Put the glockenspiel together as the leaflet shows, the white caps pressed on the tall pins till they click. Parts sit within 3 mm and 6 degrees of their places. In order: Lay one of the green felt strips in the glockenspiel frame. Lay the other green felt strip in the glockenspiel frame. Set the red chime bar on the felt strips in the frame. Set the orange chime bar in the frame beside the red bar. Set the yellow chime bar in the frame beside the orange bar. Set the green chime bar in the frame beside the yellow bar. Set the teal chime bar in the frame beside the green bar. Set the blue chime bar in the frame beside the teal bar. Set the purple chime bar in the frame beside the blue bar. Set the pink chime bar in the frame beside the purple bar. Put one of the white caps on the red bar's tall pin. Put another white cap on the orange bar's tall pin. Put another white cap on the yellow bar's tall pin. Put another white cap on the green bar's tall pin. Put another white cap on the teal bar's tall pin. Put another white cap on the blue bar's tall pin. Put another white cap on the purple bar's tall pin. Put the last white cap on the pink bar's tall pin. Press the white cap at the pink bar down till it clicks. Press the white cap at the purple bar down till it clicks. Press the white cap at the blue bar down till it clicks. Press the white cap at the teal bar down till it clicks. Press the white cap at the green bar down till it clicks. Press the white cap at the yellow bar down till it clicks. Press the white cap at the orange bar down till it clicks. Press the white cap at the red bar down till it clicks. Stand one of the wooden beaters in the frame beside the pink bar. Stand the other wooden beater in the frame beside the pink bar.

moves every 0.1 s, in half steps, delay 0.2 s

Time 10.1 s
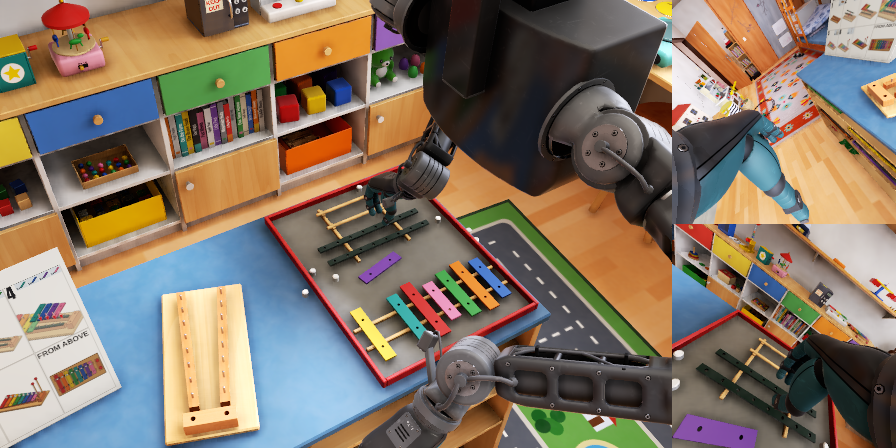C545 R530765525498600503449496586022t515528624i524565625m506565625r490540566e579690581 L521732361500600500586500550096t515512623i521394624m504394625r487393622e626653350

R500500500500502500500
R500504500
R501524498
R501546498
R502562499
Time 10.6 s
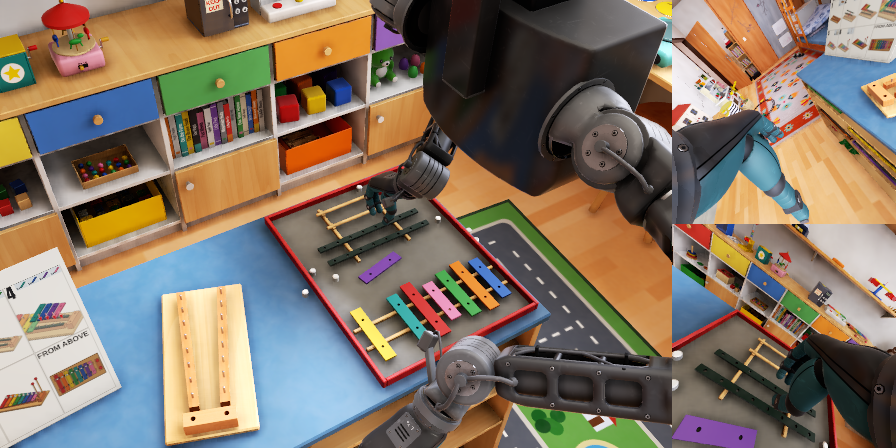C545 R530765525498600503450496587022t515528624i524565625m506565625r490540566e579690580 L521732361500600500586500550096t515512623i521394624m504394625r487393622e626653350

R502568499
R501560498500502500500
R500548500
R500534500
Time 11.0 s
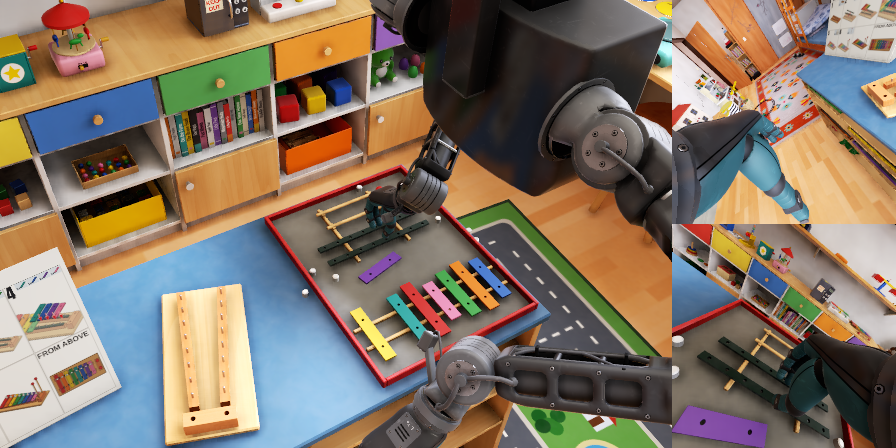C545 R531778525498600503450496587022t515528624i524565625m506565625r490540566e578695576 L521732361500600500586500550096t515512623i521394624m504394625r487393622e626653350

R500524500
R500512500
hold
hold
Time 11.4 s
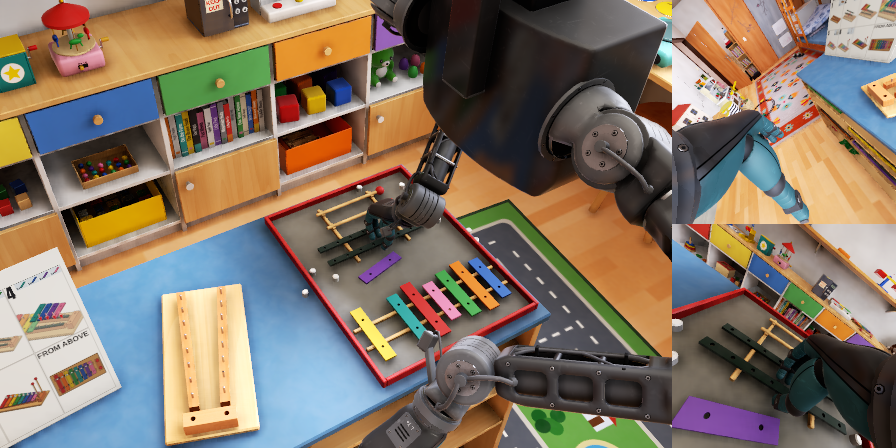C545 R531785525498600503451496587022t515528624i524565625m506565625r490540566e577697574 L521732361500600500586500550096t515512623i521394624m504394625r487393622e626653350

R500500500t500504500i500497500m500496500
hold
Rt500504500i500496500m500496500
Rt500503500i500496500m500495500
Rt500503500i500496500
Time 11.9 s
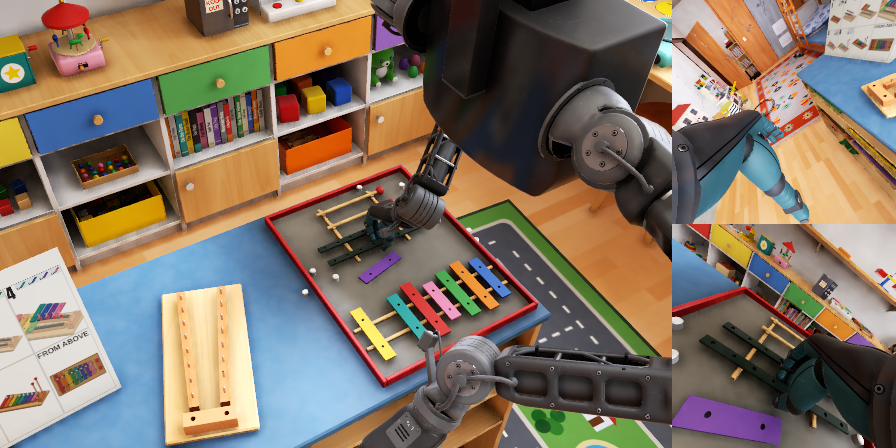C545 R531785525498600503451496587018t515530624i524563625m506562625r490540566e577697574 L521732361500600500586500550096t515512623i521394624m504394625r487393622e626653350

Rt500503500i500496500m500495500
Rt500499500i500496500m500501500
Rt500501500i500501500m500499500
Rt500506498i499499499m500497498r500500499
